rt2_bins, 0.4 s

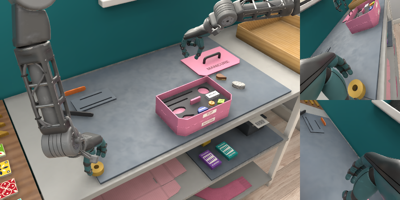R 160 -27 886, 0 0 -100, 85 53 0, 25, tips 15 26 124, 23 66 125, 6 67 125, -10 40 66. L -86 510 809, 0 -1 -100, -66 75 -1, 58, tips 15 -10 124, 24 -83 125, 7 -83 125, -10 -40 66. Base. Camera -688 683 1560, 66 -40 -64, -52 -86 0

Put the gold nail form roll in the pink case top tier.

0 128 128 128 128 128 128 187 128 128 128 128 128 128 128 128 128 128 128 128 128 128 116 128 128 127 100 128 128 128 128 128 128 128 128 128 128 128 128 128 128 128
